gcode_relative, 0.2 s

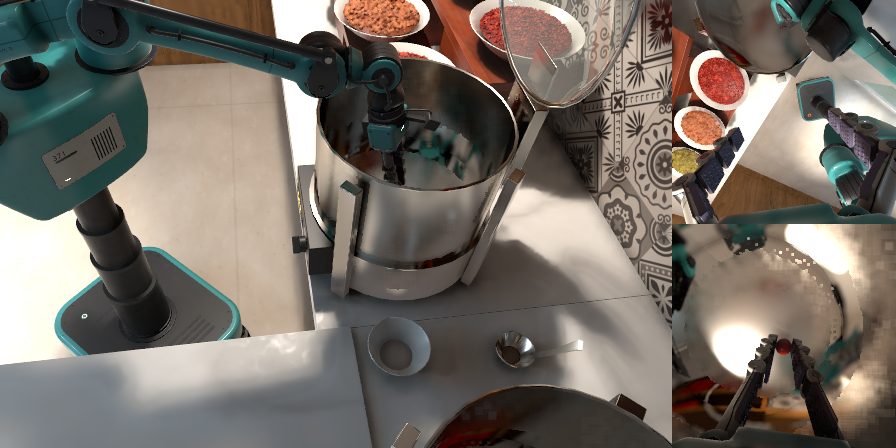R 689 314 232, 25 6 -97, 22 -98 0, 22. L 433 366 625, 0 0 -100, 0 -100 0, 116. Camera 982 -353 986, -34 52 -78, 80 60 5

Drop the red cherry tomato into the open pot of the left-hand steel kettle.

T1 G91 G1 X-0.8 Y1.1 Z-14.3 A0.0 B0.0 C0.0 S19.5
